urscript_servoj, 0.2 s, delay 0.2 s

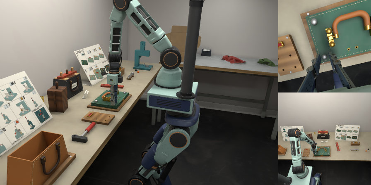R joints -12 38 -28 131 50 23 -61, 376 -78 53, 0 1 -100, 5 -100 -1, 31. Torso joints 367. Base. Camera -178 1207 638, 27 -90 -35, -95 -30 4
servoj([-0.2109, 0.6576, -0.4886, 2.2813, 0.8694, 0.3964, -1.0631])
rq_move(198)
set_torso([0.367])
set_base([0.000, 0.000, 0.0000])

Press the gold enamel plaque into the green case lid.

servoj([-0.2212, 0.6500, -0.4994, 2.2834, 0.8597, 0.4041, -1.0547])
rq_move(197)
